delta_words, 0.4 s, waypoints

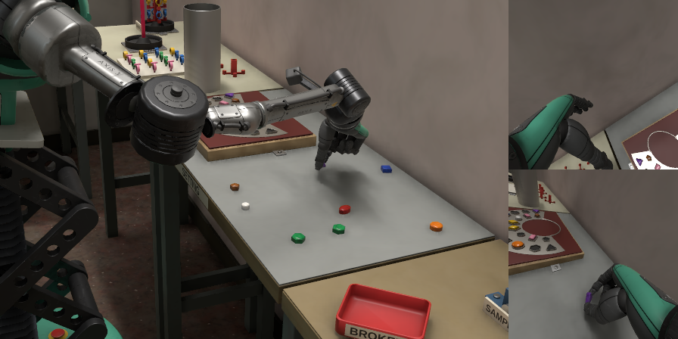R 146 532 1189, -26 95 16, 46 -2 89, 7, tips 14 30 125, 16 61 126, 7 43 69, -10 41 62, -21 40 56. L 19 192 1538, 0 100 0, -92 0 -39, 96, tips 15 12 123, 21 -106 124, 4 -106 125, -12 -107 122, -28 -104 102. Base. Camera 563, 1 42 91, 100 -3 0

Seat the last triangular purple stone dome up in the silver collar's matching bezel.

R left 5 up 1 away 3 tipaway 7 tipleft 13 close 7t501506499i501494498m500500501r500500501l500500500 B500500500
